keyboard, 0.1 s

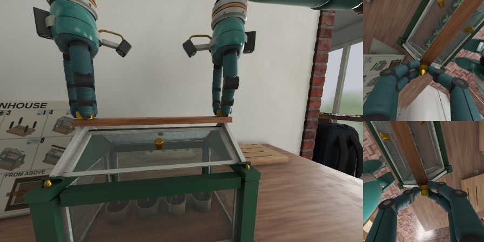R 85 8 243, 0 100 0, 16 0 99, 13, tips 0 -16 144, 12 16 146, -12 14 146. L -165 8 207, 0 100 0, 65 0 -76, 14, tips 0 16 145, 12 -15 146, -12 -15 146. Base. Head -38 8. Camera 247, 0 14 99, 100 0 0

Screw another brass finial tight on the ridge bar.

R> e11 x13 L> e11 x14
